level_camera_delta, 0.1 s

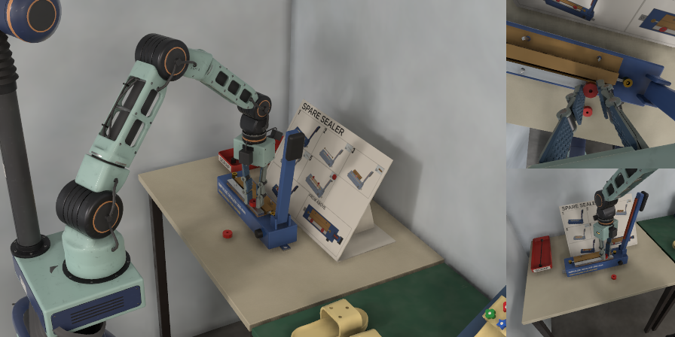R 4 1087 1742, 0 100 0, 84 0 -54, 24. Camera 1979, 0 50 87, 100 0 0

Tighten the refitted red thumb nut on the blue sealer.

R500500500500501500521
